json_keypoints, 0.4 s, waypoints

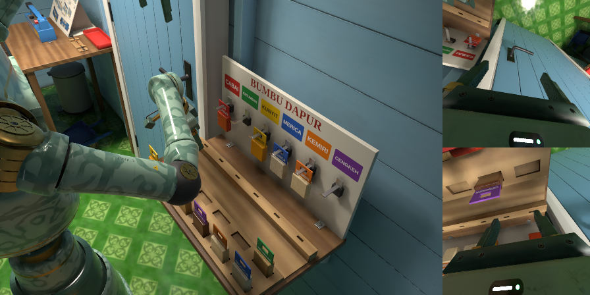R 494 -58 126, 33 0 -94, 1 100 0, 71. L 522 164 445, 18 14 -97, -16 98 11, 110. Base. Camera 98 -777 780, 44 63 -64, 82 -57 0
{"right": {"points": [454.3, -58.0, 239.2, 493.5, -103.6, 125.8, 494.3, -12.3, 126.1]}, "left": {"points": [500.4, 147.2, 561.7, 511.7, 227.8, 452.0, 532.5, 100.2, 437.6]}, "base": [0.0, 0.0, 0.000]}

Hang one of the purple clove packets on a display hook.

{"right": {"points": [405.7, -100.5, 238.0, 441.6, -147.0, 123.8, 443.3, -55.8, 123.7]}, "left": {"points": [500.2, 146.9, 561.8, 511.4, 227.6, 452.3, 532.3, 100.1, 437.7]}, "base": [0.2, 0.0, 0.000]}
